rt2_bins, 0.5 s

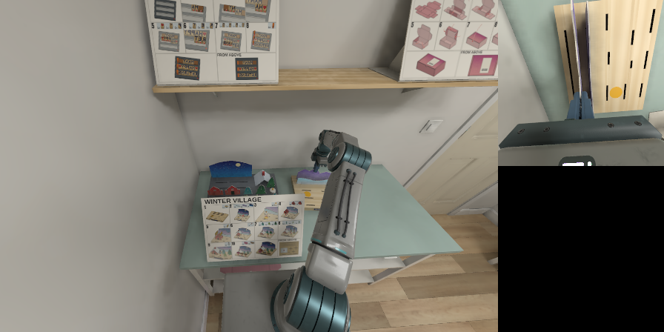R 686 -279 127, 0 1 -100, -100 9 0, 2. Base. Head -3 43. Camera 7 146 810, 73 -4 -68, -5 -100 0

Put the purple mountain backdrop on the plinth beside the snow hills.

0 128 128 120 128 128 128 255 128 128 128 128 128
